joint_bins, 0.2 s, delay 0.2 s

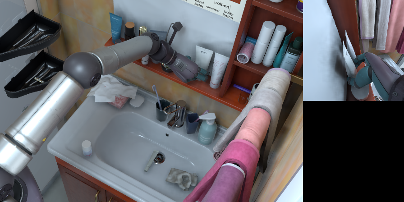R joints -18 74 4 42 111 -55 -21, 842 116 458, 71 5 -71, 6 -100 0, 35, tips 15 21 124, 24 72 126, 6 70 125, -10 43 56, -22 42 51. Torso joints 938. Camera 113 -543 1542, 37 47 -80, 82 -57 4

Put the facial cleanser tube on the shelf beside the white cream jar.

128 128 128 128 128 128 128 113 129 124 128 128 132 128 128 132 128 128 128 128 128 128 128 128
